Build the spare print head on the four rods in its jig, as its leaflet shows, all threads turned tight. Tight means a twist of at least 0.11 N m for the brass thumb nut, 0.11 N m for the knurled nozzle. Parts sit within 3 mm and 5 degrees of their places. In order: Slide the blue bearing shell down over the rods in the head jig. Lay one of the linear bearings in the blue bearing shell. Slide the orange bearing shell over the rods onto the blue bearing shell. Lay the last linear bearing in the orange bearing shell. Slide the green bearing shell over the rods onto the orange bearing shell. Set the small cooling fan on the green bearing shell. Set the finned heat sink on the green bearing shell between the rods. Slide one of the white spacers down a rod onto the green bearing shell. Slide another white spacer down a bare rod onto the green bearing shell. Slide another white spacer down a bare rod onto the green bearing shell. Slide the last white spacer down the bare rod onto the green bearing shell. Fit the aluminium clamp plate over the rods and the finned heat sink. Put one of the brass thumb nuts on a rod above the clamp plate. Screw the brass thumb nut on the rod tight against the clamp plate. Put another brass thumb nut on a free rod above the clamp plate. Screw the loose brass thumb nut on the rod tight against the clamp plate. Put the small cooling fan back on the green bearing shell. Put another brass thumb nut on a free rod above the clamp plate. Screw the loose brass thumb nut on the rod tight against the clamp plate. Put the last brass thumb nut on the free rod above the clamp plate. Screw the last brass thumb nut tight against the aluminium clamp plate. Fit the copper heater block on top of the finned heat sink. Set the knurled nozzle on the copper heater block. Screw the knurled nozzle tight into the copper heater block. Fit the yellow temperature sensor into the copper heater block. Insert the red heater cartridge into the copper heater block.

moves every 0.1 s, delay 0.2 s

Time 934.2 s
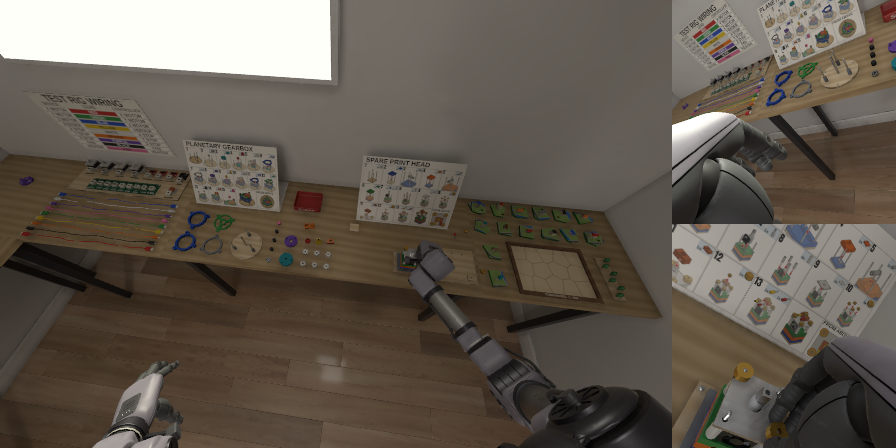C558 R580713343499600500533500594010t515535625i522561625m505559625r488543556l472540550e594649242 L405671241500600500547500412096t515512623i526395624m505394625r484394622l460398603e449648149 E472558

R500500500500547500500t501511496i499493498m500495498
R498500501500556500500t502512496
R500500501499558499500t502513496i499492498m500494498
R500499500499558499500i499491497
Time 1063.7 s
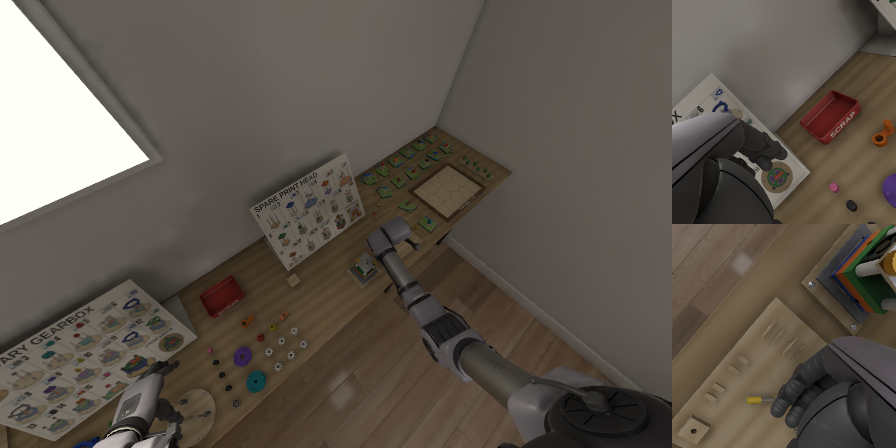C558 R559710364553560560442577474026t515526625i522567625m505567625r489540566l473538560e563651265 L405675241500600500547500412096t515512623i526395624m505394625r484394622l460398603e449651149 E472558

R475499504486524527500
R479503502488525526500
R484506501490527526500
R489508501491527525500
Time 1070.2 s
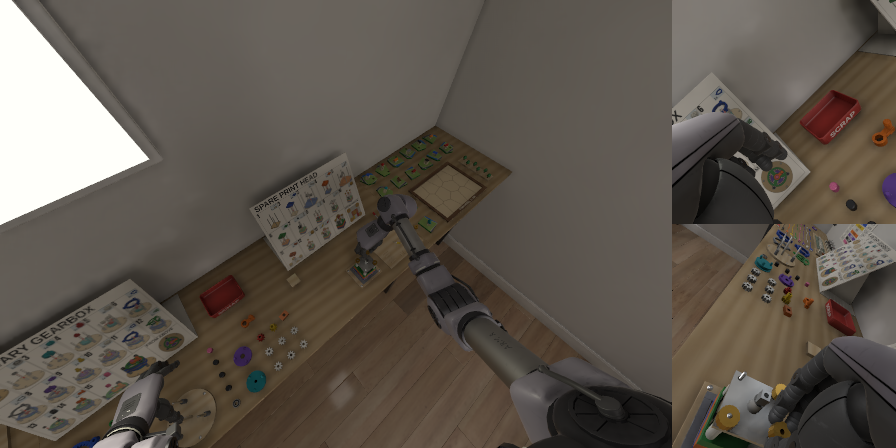C558 R530702343500600500410500456010t514536624i522560625m505560625r488543556l472540551e567643280 L405675241500600500547500412096t515512623i526395624m505394625r484394622l460398603e449651149 E472558

hold
hold
R500498501500500501500
R500496502
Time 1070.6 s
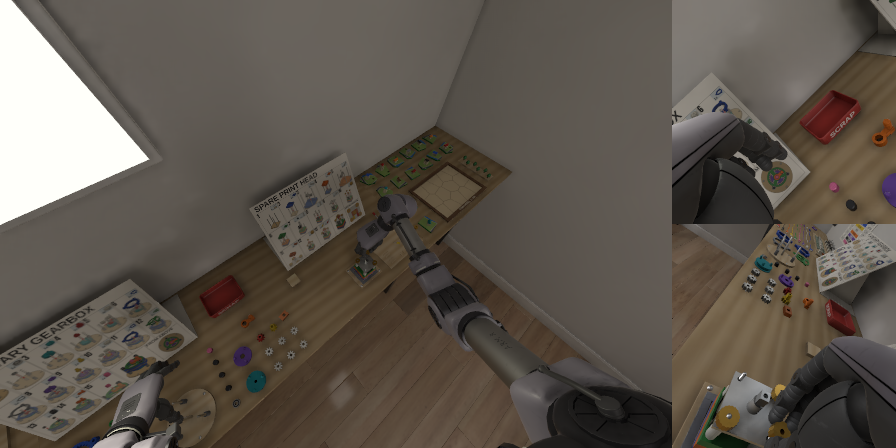C558 R530702343500600500410500456010t514536624i522560625m505560625r488543556l472540551e567643280 L405675241500600500547500412096t515512623i526395624m505394625r484394622l460398603e449651149 E472558

R498493505501500501500
R496493507
R497495506
hold
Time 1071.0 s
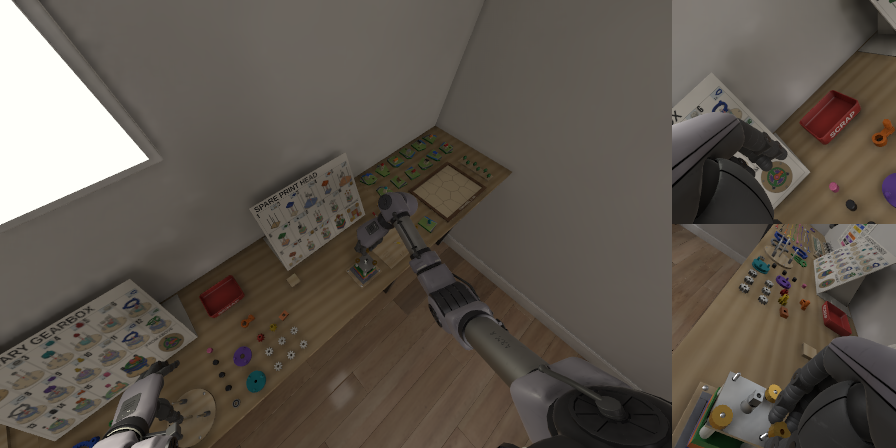C558 R529699345499600500410499456010t514536624i522560625m505560625r488543556l472540551e567642281 L405675241500600500547500412096t515512623i526395624m505394625r484394622l460398603e449651149 E472558

hold
hold
R502506494500500499500
R503510490499500499500t503511497
R503507491
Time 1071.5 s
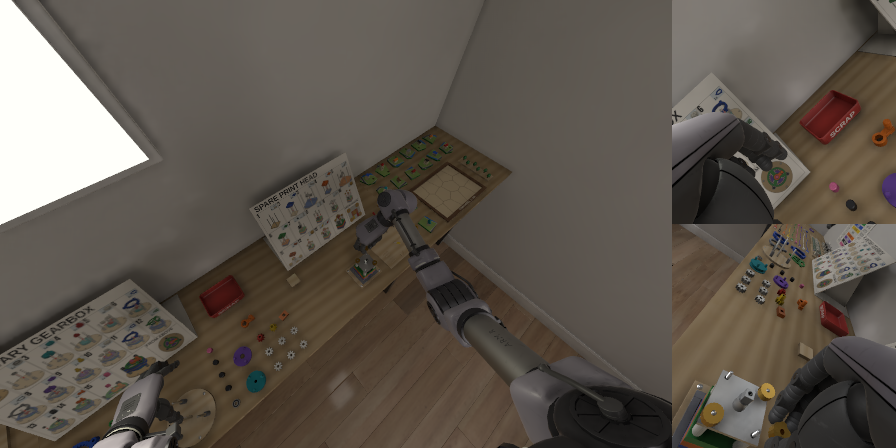C558 R529699346499600500410499456010t514536624i522560625m505560625r488543556l472540551e566641282 L405675241500600500547500412096t515512623i526395624m505394625r484394622l460398603e449651149 E472558

hold
hold
hold
R500501500t500511496
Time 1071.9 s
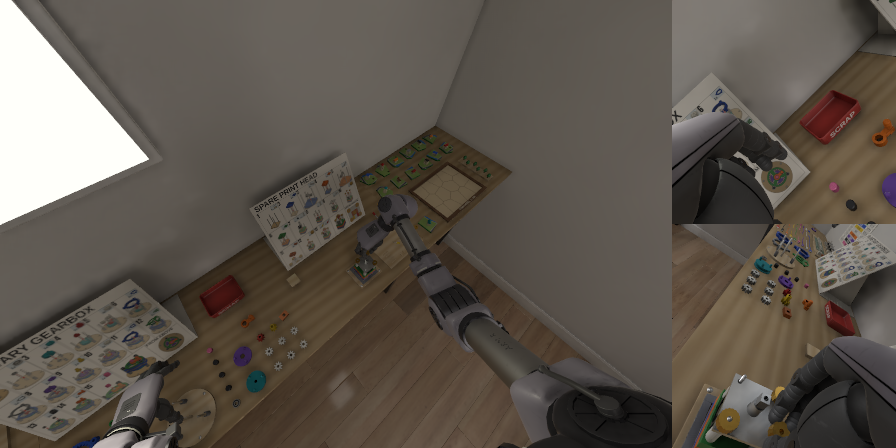C558 R530701343500600500410500456009t516536624i522560625m505560625r488543556l472540551e567643279 L405675241500600500547500412096t515512623i526395624m505394625r484394622l460398603e449651149 E472558

R500502500
R500504500
R500505500
R500499500
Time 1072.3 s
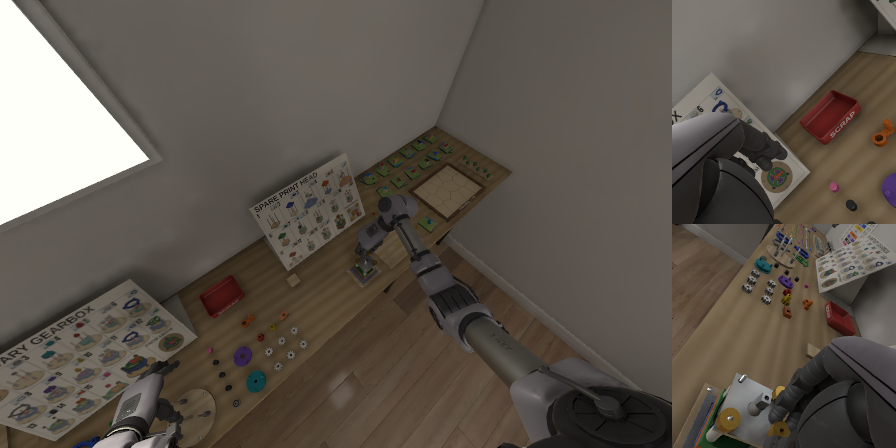C558 R530701343500600500410500456009t515536624i522560625m505560625r488543556l472540551e567643279 L405675241500600500547500412096t515512623i526395624m505394625r484394622l460398603e449651149 E472558

hold
hold
hold
hold
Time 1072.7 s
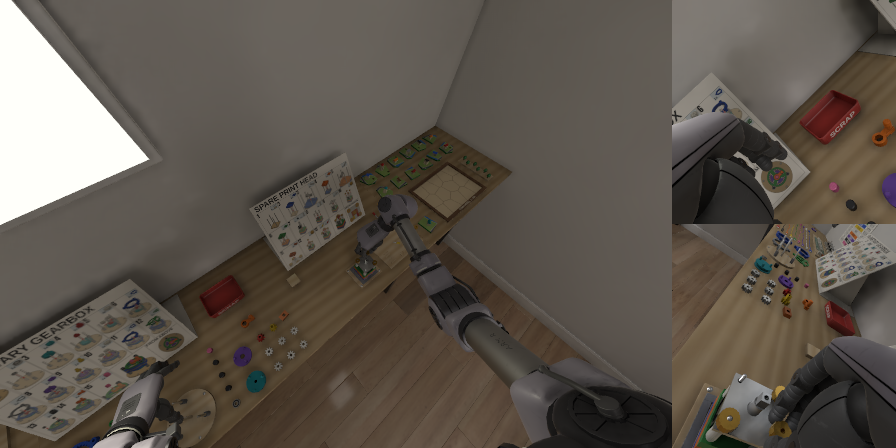C558 R530701343500600500410500456009t515536624i522560625m505560625r488543556l472540551e567643280 L405675241500600500547500412096t515512623i526395624m505394625r484394622l460398603e449651149 E472558

hold
R499499500500501499500
R499497501
R498495504500500499500
R497493508
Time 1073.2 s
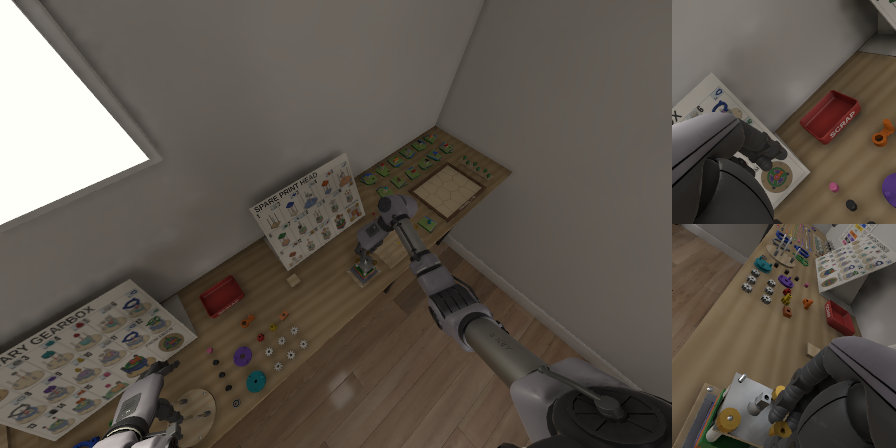C558 R530701343500600500410500457009t515536624i522560625m505560625r488543556l472540551e567643279 L405675241500600500547500412096t515512623i526395624m505394625r484394622l460398603e449651149 E472558

R496495506
hold
hold
hold
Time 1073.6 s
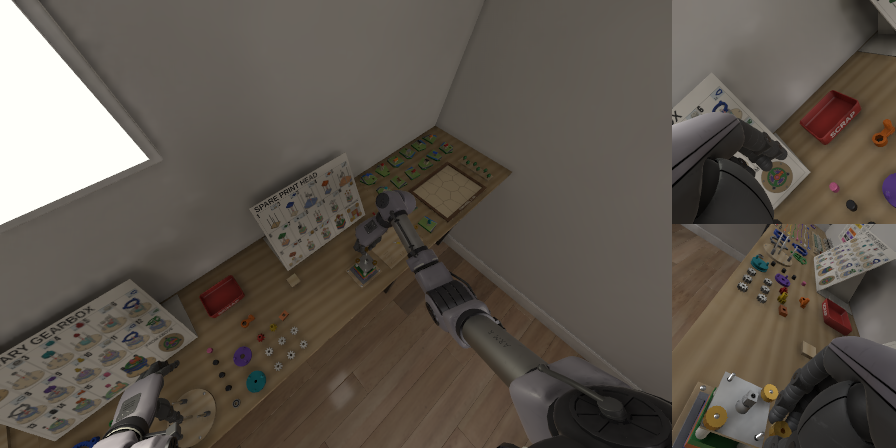C558 R529699345501600500410501457009t515536624i522560625m505560625r488543556l472540551e565642281 L405675241500600500547500412096t515512623i526395624m505394625r484394622l460398603e449651149 E472558

hold
R503504496
R506507493501500501500
R505506494
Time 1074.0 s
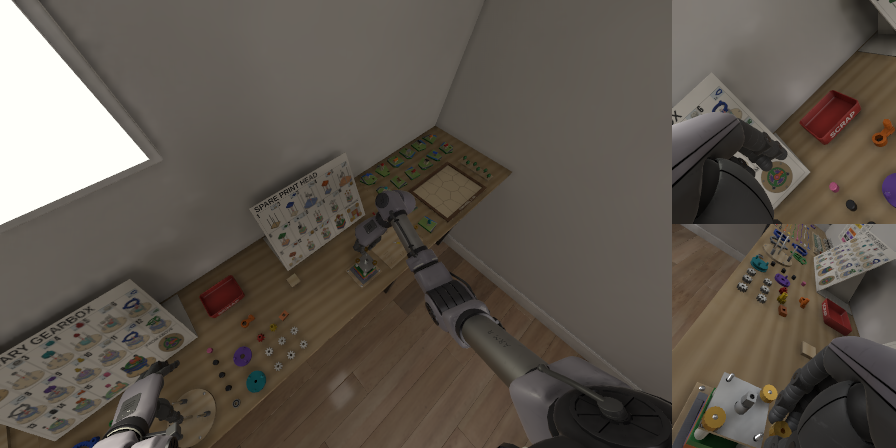C558 R529699345501600500410501457009t515536624i522560625m505560625r488543556l472540551e565642281 L405675241500600500547500412096t515512623i526395624m505394625r484394622l460398603e449651149 E472558

Rt500510497m500494498
hold
hold
hold
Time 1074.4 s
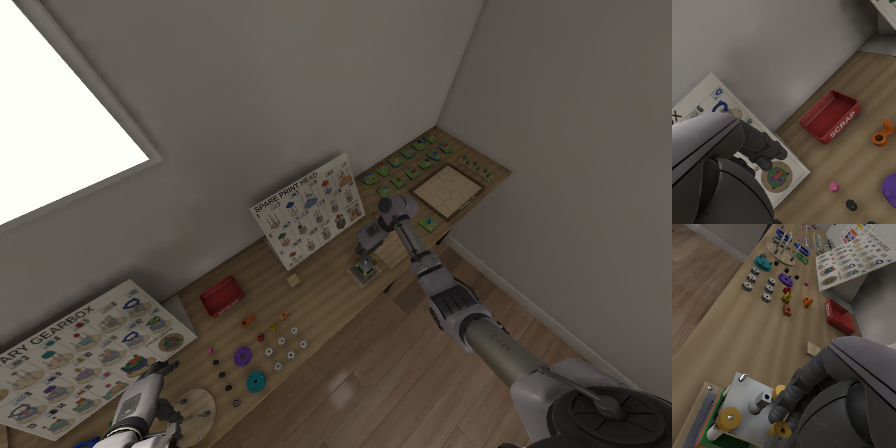C558 R530701343500600501410500457009t515536624i522560625m505560625r488543556l472540551e568643279 L405675241500600500547500412096t515512623i526395624m505394625r484394622l460398603e449651149 E472558

R500501500
R500503500
R500505500
R500505500
R500499500
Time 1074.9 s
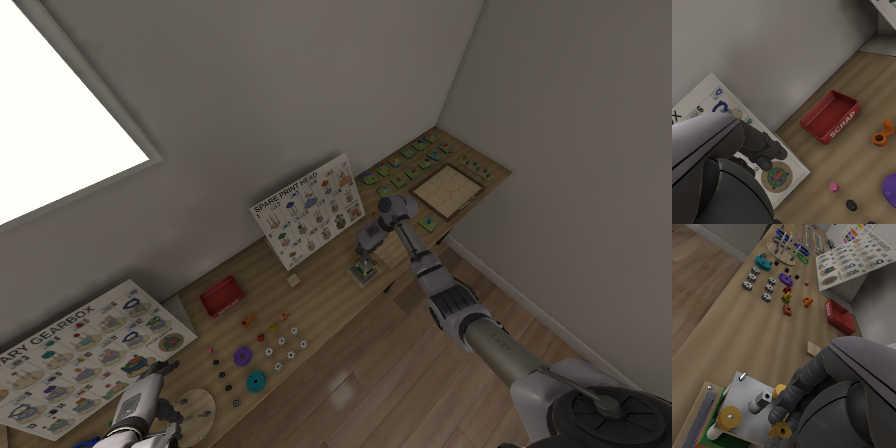C558 R530702343500600500410500457009t514535624i522559625m505560625r488543556l472540551e567643279 L405675241500600500547500412096t515512623i526395624m505394625r484394622l460398603e449651149 E472558

hold
hold
hold
hold
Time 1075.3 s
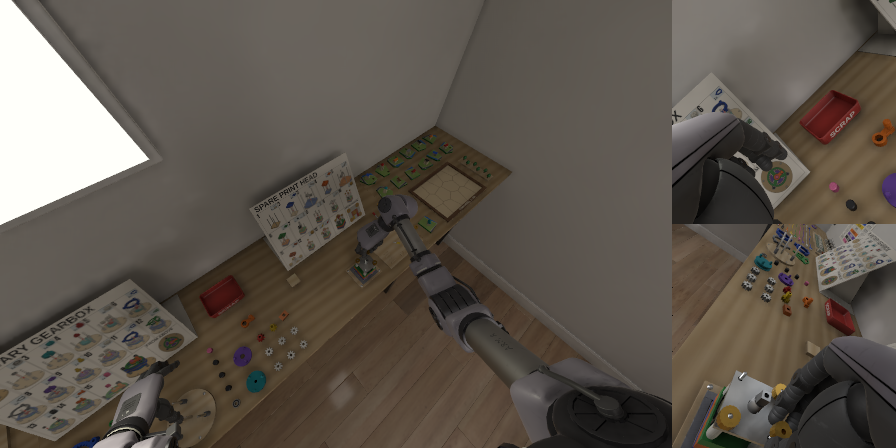C558 R530702343500600500410500457009t514535624i522559625m505560625r488543556l472540551e567643279 L405675241500600500547500412096t515512623i526395624m505394625r484394622l460398603e449651149 E472558

hold
R500498499500499501500
R500496500499499501500
R499494504
R496492508
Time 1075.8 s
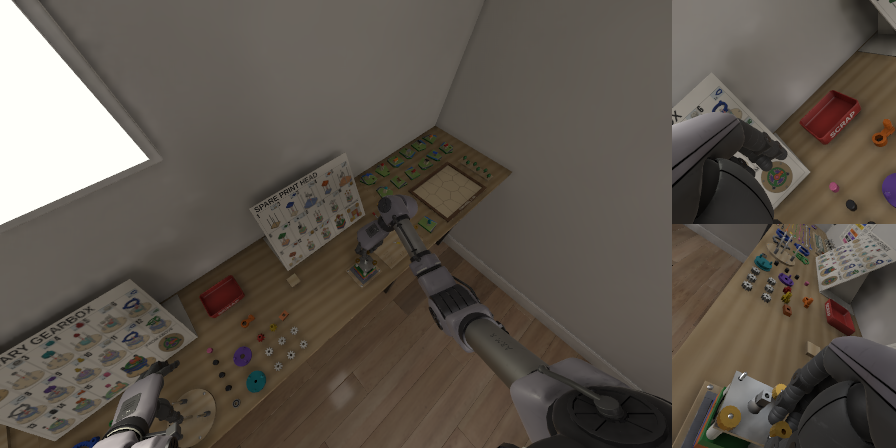C558 R530701343500600500410500456009t514535624i522559625m505560625r488543556l472540551e567643279 L405675241500600500547500412096t515512623i526395624m505394625r484394622l460398603e449651149 E472558

R496495506
hold
hold
hold
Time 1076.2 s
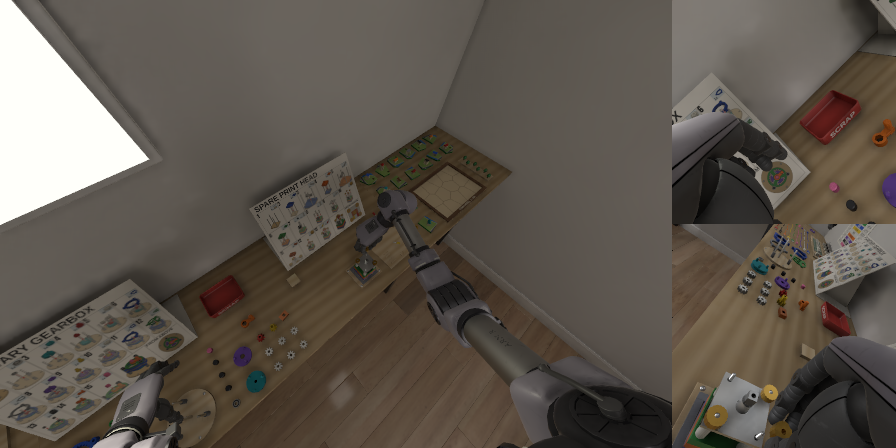C558 R529699345499600500410499456009t514535624i522559625m505560625r488543556l472540551e566641282 L405675241500600500547500412096t515512623i526395624m505394625r484394622l460398603e449651149 E472558

hold
R503504495
R505508492501500500500
R504506493
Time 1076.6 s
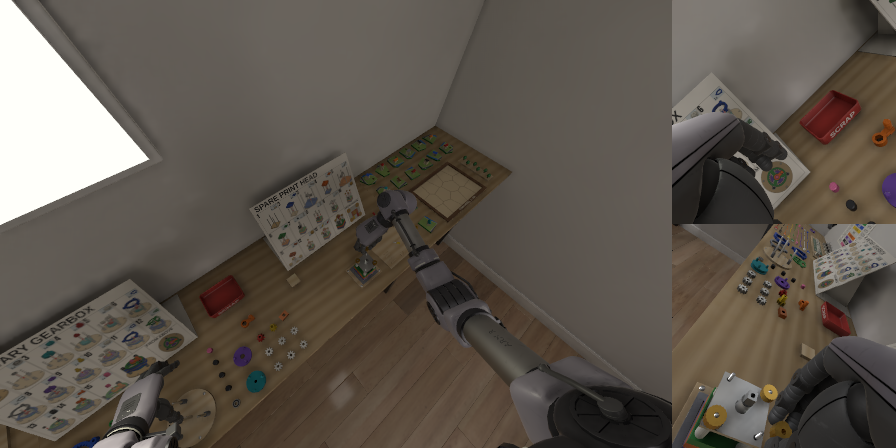C558 R529699345499600500410499456009t514535624i522559625m505560625r488543556l472540551e566641282 L405675241500600500547500412096t515512623i526395624m505394625r484394622l460398603e449651149 E472558

hold
hold
hold
hold
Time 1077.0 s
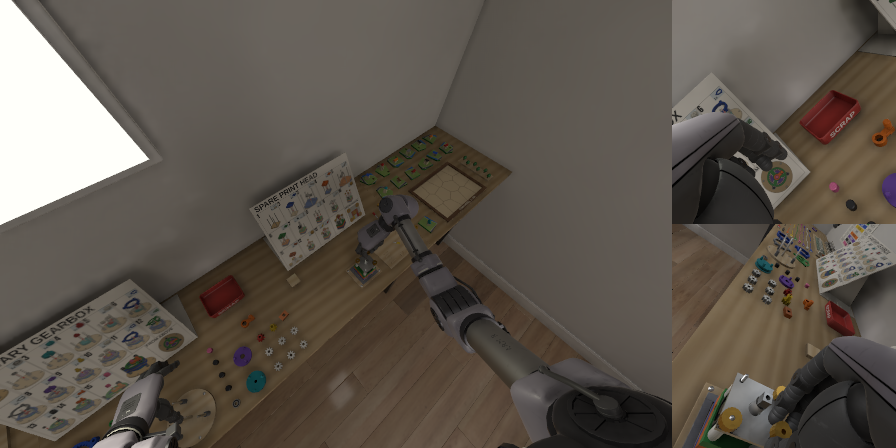C558 R530701343499600501410500456009t514535624i522559625m505560625r488543556l472540551e568643279 L405675241500600500547500412096t515512623i526395624m505394625r484394622l460398603e449651149 E472558

R499502500
R499504500
R500505500
R501505500
R500500500
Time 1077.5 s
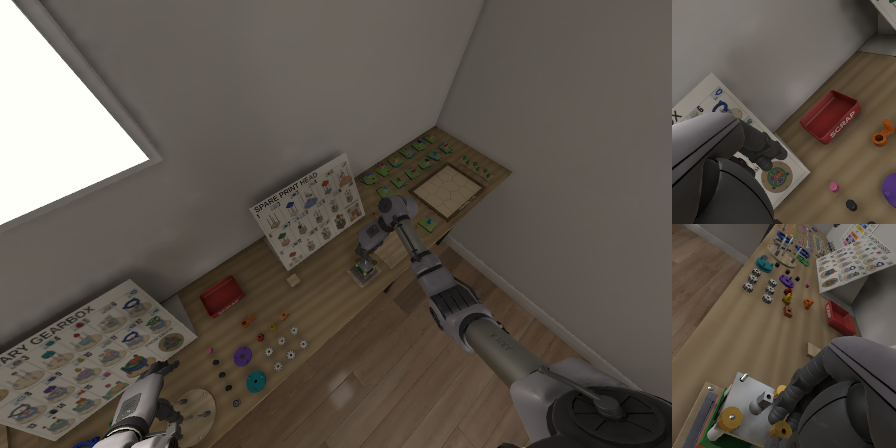C558 R530702343499600500410500456009t514535624i522559625m505560625r488543556l472540551e568643279 L405675241500600500547500412096t515512623i526395624m505394625r484394622l460398603e449651149 E472558

hold
hold
hold
hold
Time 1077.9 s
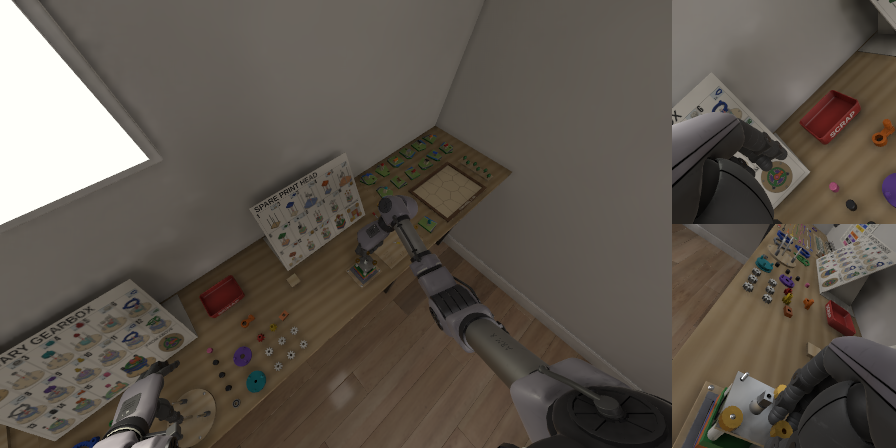C558 R530702343499600500410500456009t514535624i522559625m505560625r488543556l472540551e567643279 L405675241500600500547500412096t515512623i526395624m505394625r484394622l460398603e449651149 E472558

Rt502511497i500495499m500494497
hold
R501497500500501499500
R501495501
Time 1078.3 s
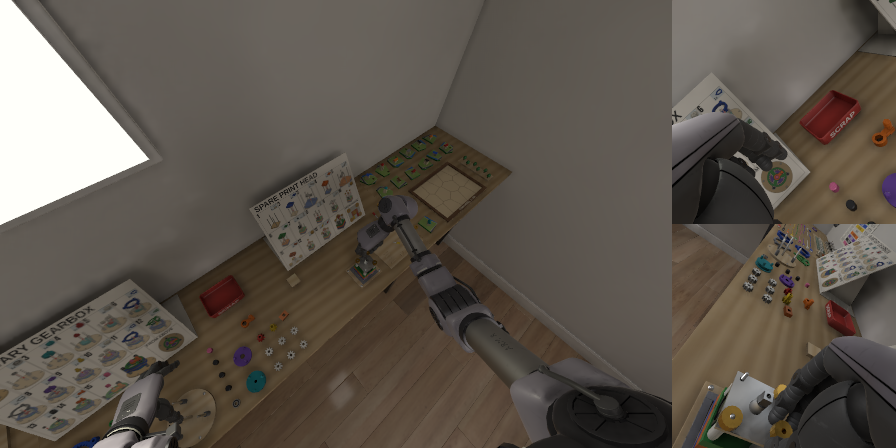C558 R530702343499600500410500456009t515535624i522559626m505560625r488543556l472540551e567643279 L405675241500600500547500412096t515512623i526395624m505394625r484394622l460398603e449651149 E472558

R499493504
R496492508
R496494506
hold
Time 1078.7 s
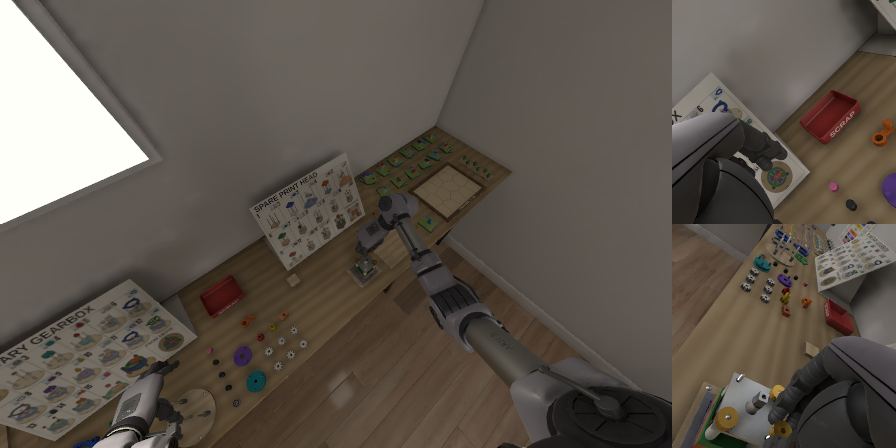C558 R530700344500600500410500457009t515535624i522560626m505560625r488543556l472540551e568643280 L405675241500600500547500412096t515512623i526395624m505394625r484394622l460398603e449651149 E472558

R500500500
hold
hold
hold
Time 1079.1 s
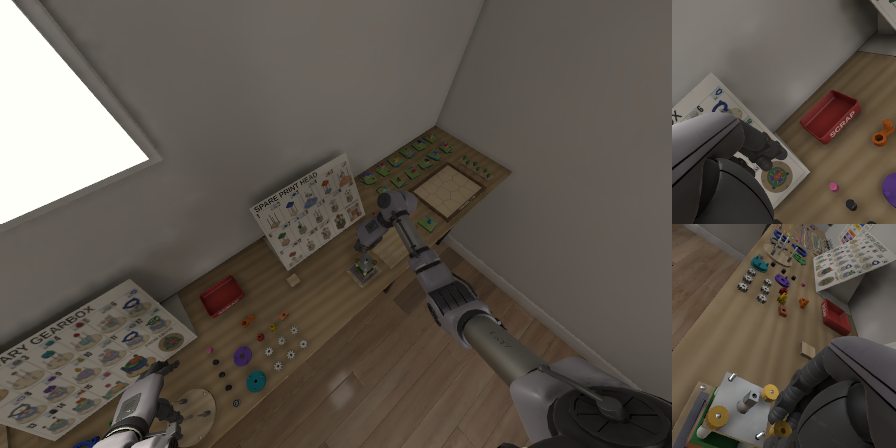C558 R529699345500600500410500457009t515535624i522560626m505560625r488543556l472540551e566642281 L405675241500600500547500412096t515512623i526395624m505394625r484394622l460398603e449651149 E472558

R502505496t500511496
R503509494
R502507495499499500500
R501502498
R500500500500500500500
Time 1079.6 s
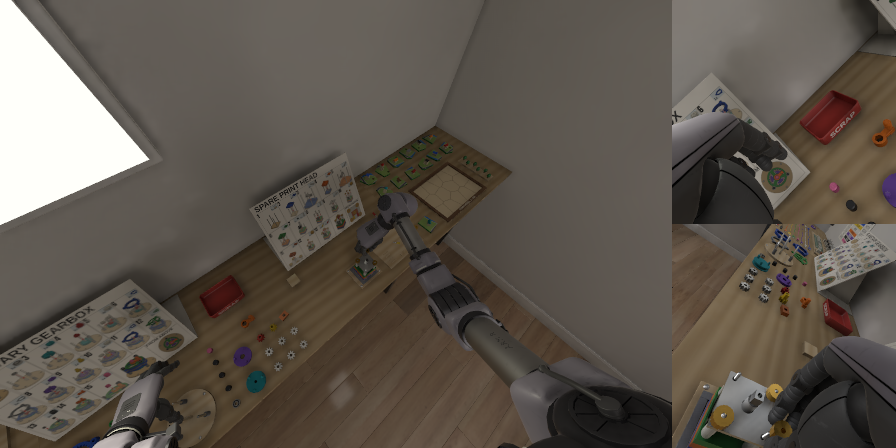C558 R530700344500600500410500457009t515536624i522560626m505560625r488543556l472540551e567643280 L405675241500600500547500412096t515512623i526395624m505394625r484394622l460398603e449651149 E472558

hold
hold
R500501500
R500503500
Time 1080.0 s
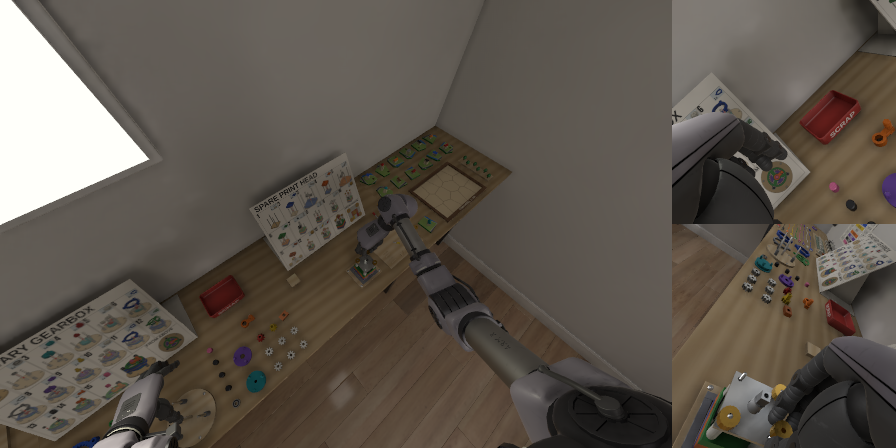C558 R530701343500600500410500456009t515536624i522560626m505560625r488543556l472540551e567643280 L405675241500600500547500412096t515512623i526395624m505394625r484394622l460398603e449651149 E472558

R500505500
R500505500
R500500500
hold
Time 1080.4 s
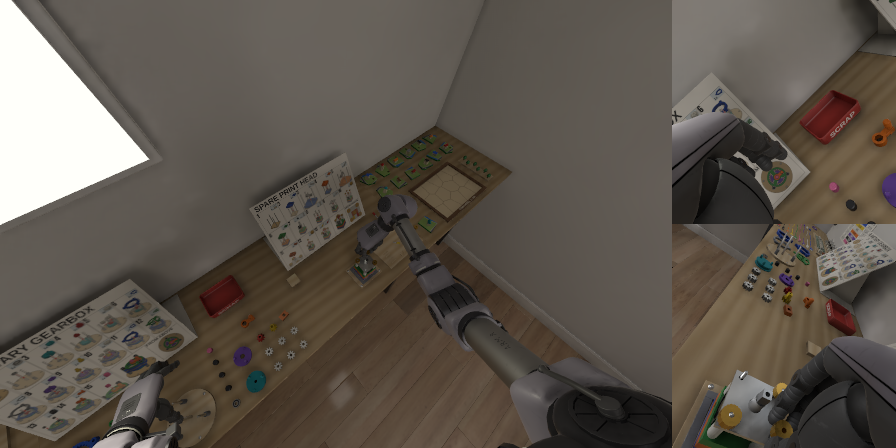C558 R530702343500600500410500456009t515535624i522559626m505560625r488543556l472540551e567643280 L405675241500600500547500412096t515512623i526395624m505394625r484394622l460398603e449651149 E472558

hold
hold
hold
hold
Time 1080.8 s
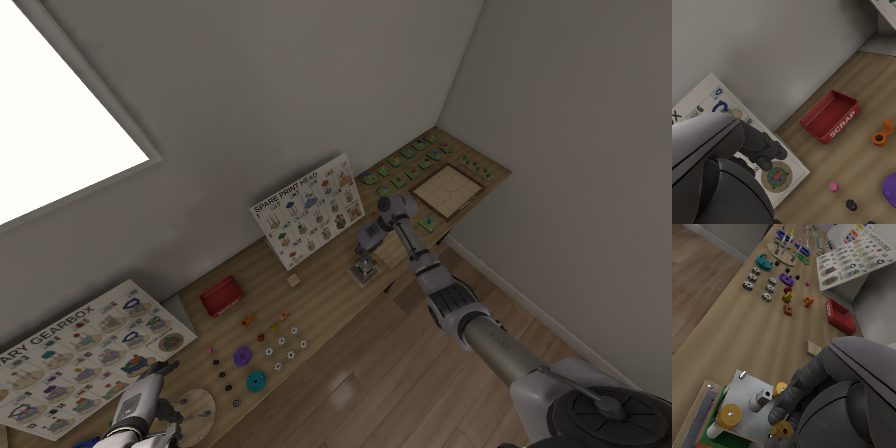C558 R530702343500600500410500456009t515535624i522559626m505560625r488543556l472540551e567643280 L405675241500600500547500412096t515512623i526395624m505394625r484394622l460398603e449651149 E472558

R500497499
R499494500
R498492504
R496492508
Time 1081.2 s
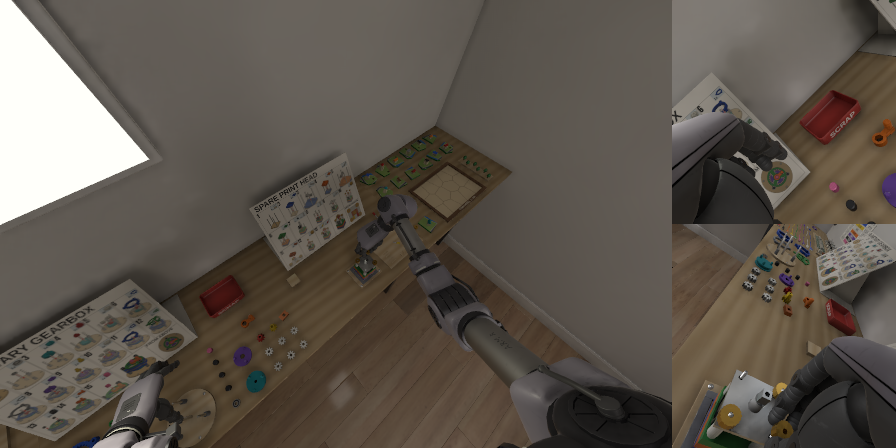C558 R530702343500600500410500456009t515535624i522559626m505560625r488543556l472540551e567643280 L405675241500600500547500412096t515512623i526395624m505394625r484394622l460398603e449651149 E472558

R497495506
hold
hold
R502505495500500501500
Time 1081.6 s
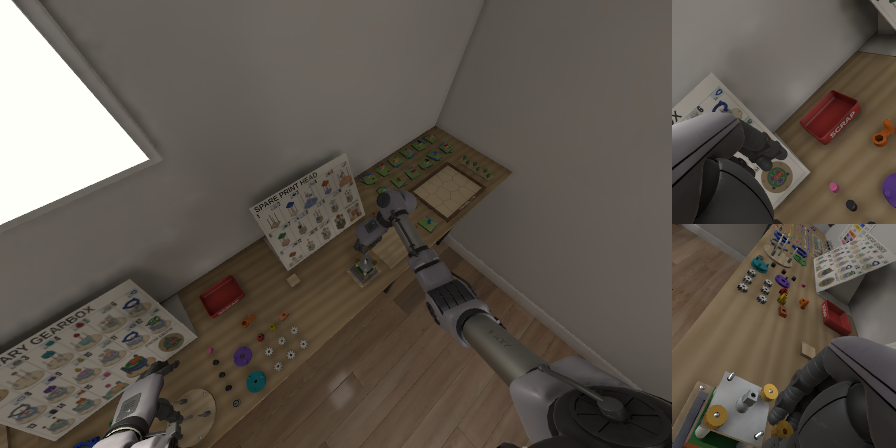C558 R529699345500600500410500456009t515535624i522559626m505560625r488543556l472540551e566641282 L405675241500600500547500412096t515512623i526395624m505394625r484394622l460398603e449651149 E472558

R503509491
R503507492
R500502498
hold
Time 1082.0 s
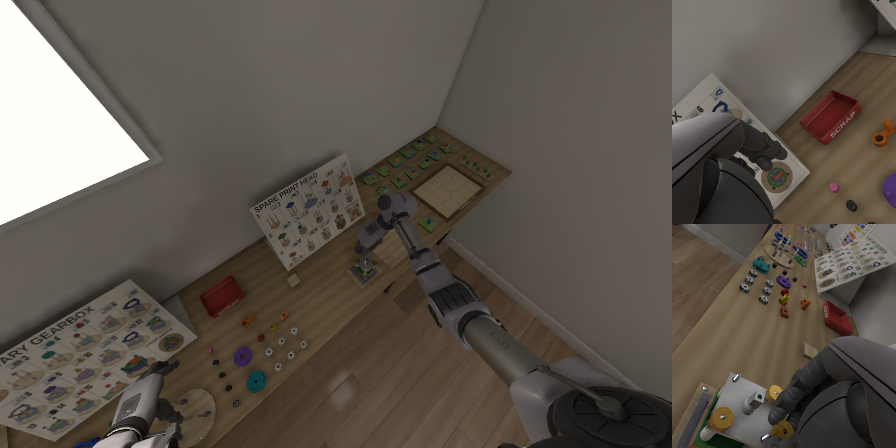C558 R530701343499600500410499456009t515535624i522559626m505560625r488543556l472540551e567643280 L405675241500600500547500412096t515512623i526395624m505394625r484394622l460398603e449651149 E472558

R500500500
hold
R500502500
R500504500
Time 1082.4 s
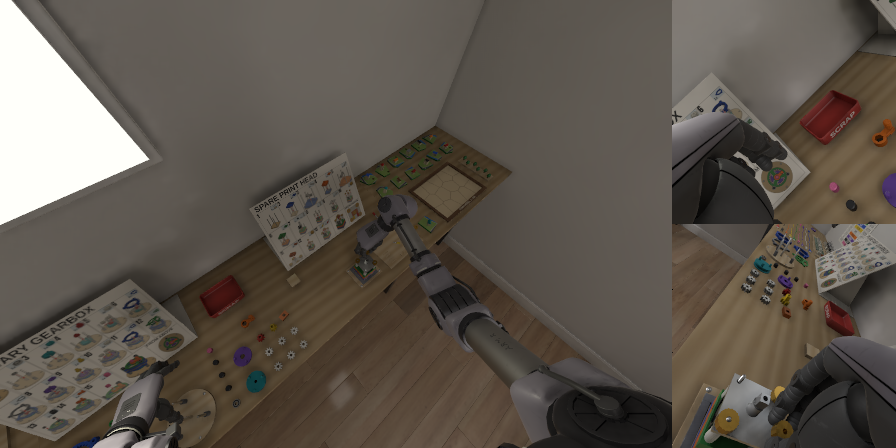C558 R530701343499600500410499456009t515535624i522559626m505560625r488543556l472540551e567643279 L405675241500600500547500412096t515512623i526395624m505394625r484394622l460398603e449651149 E472558

R500505500
R500504500
R500500500
hold
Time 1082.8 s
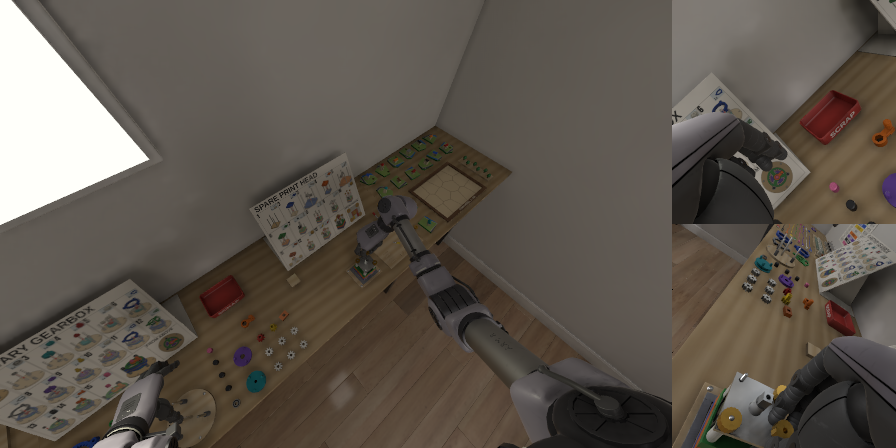C558 R530703343499600500410499456009t515536624i522559626m505560625r488543556l472540551e567643279 L405675241500600500547500412096t515512623i526395624m505394625r484394622l460398603e449651149 E472558

hold
Rt501510497
hold
hold
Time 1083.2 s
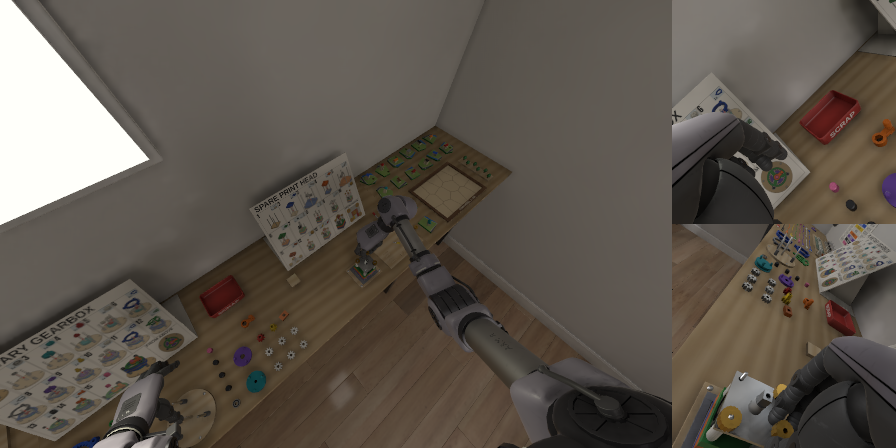C558 R530703343499600500410499456009t515536624i522559626m505560625r488543556l472540551e567643279 L405675241500600500547500412096t515512623i526395624m505394625r484394622l460398603e449651149 E472558

R500497500
R500494501
R498492505
R496492508
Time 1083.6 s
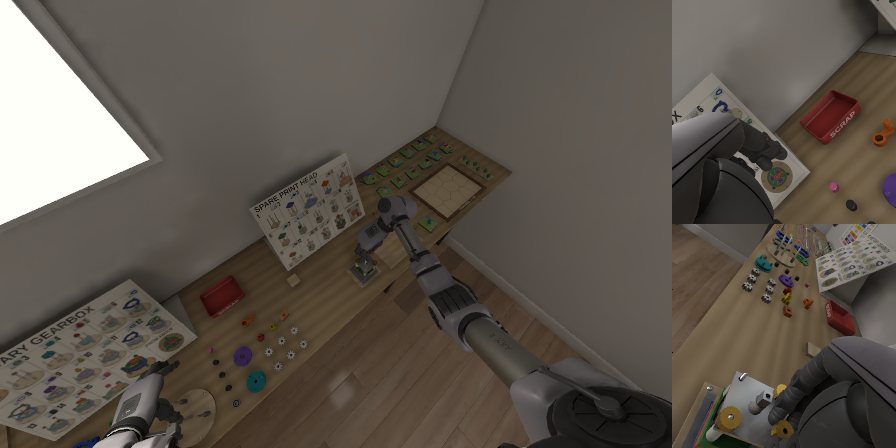C558 R530702343499600500410499456009t515536624i522559626m505560625r488543556l472540551e567643279 L405675241500600500547500412096t515512623i526395624m505394625r484394622l460398603e449651149 E472558

R497495506
R499498502
hold
hold
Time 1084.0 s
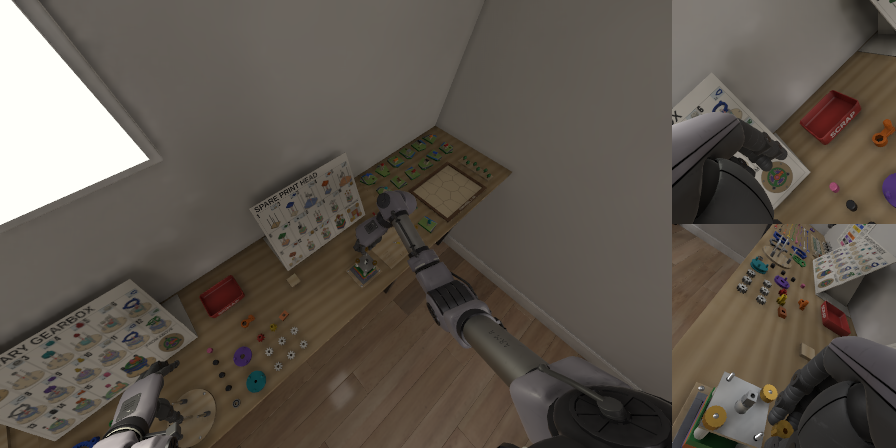C558 R529699345499600500410499456009t515536624i522559626m505560625r488543556l472540551e566642281 L405675241500600500547500412096t515512623i526395624m505394625r484394622l460398603e449651149 E472558

hold
R501502497
R502505495
R502506495
R502505497
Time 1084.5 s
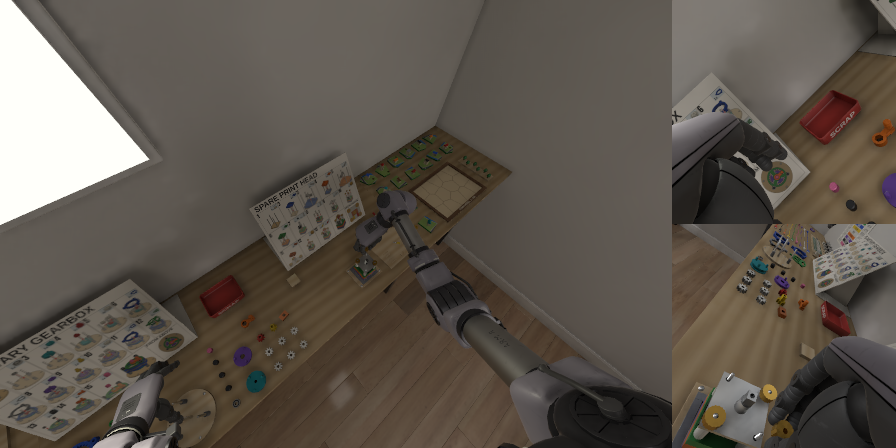C558 R529699345499600500410499456009t515536624i522559626m505560625r488543556l472540551e566642281 L405675241500600500547500412096t515512623i526395624m505394625r484394622l460398603e449651149 E472558

R501504498
Ri500494497
hold
hold
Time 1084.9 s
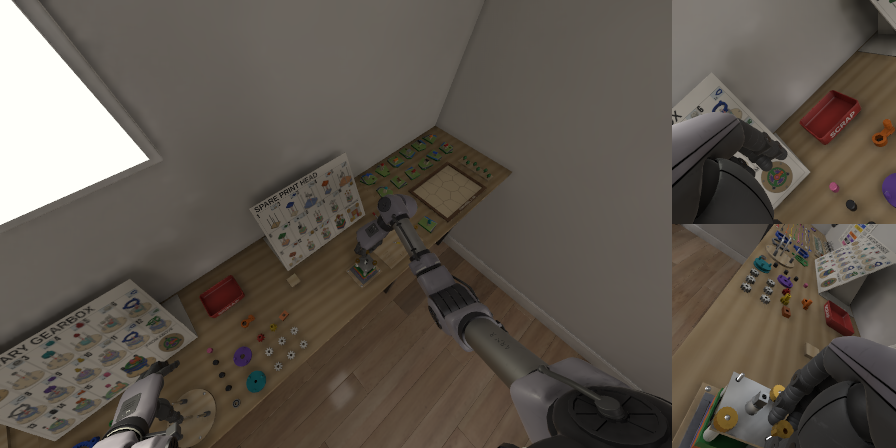C558 R529702343499600500410499456009t515536624i522559626m505560625r488543556l472540551e567643280 L405675241500600500547500412096t515512623i526395624m505394625r484394622l460398603e449651149 E472558

hold
hold
R500501500
hold
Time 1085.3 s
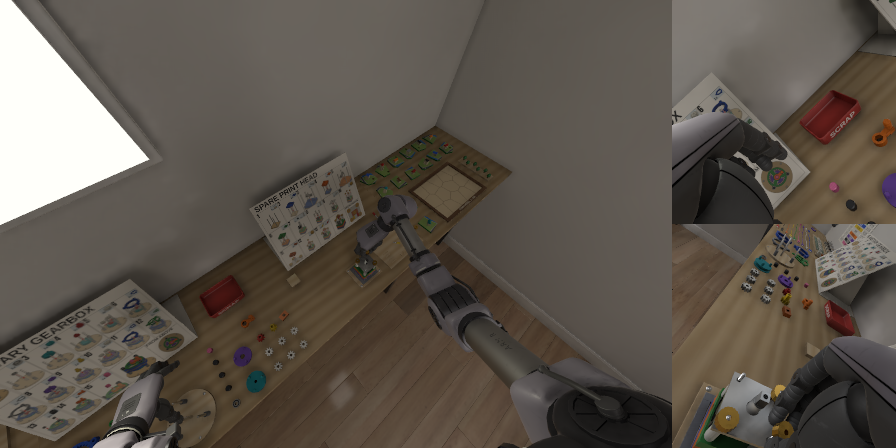C558 R529702343499600500410499456009t515535624i521559625m505560625r488543556l472540551e567643280 L405675241500600500547500412096t515512623i526395624m505394625r484394622l460398603e449651149 E472558

R500501500
R500501500
R500501500
R500501500
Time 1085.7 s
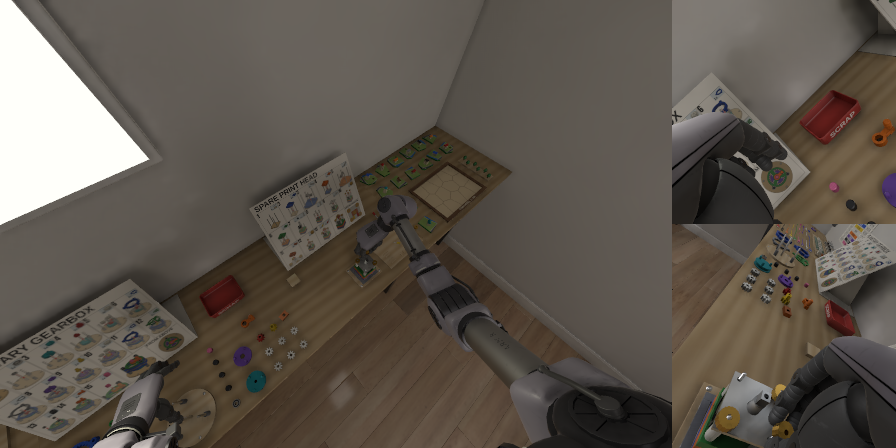C558 R529702343499600500410499456009t515535624i521559625m505560625r488543556l472540551e567643280 L405675241500600500547500412096t515512623i526395624m505394625r484394622l460398603e449651149 E472558

R500502500
hold
R500501500
R500501500i500495499
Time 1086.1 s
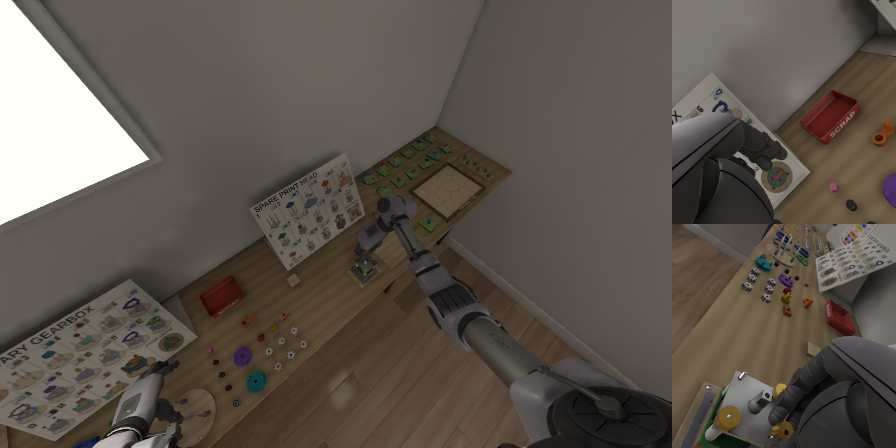C558 R529703343499600500410499456009t515535624i521559625m505560625r488543556l472540551e567643280 L405675241500600500547500412096t515512623i526395624m505394625r484394622l460398603e449651149 E472558

hold
hold
hold
hold
